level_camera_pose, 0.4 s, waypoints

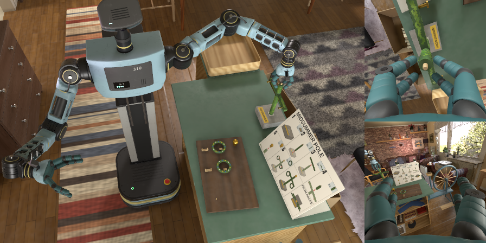R -404 1017 504, 99 7 -13, -14 11 -98, 112, tips 19 -66 131, 19 66 131, -19 66 131, -19 -66 131. L 482 1174 1086, 2 100 -1, -99 2 12, 29, tips 19 22 131, 19 -23 131, -19 -21 131, -19 21 131. Base. Camera 1444, -1 81 59, 100 1 0
R399754376599507487486511402112t500500500i500500500m500500500r500500500 L621794521502600499401502512029t500500500i500500500m500500500r500500500 B500500500

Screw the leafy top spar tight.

L617793520500600500438500421028i500501500m500500501
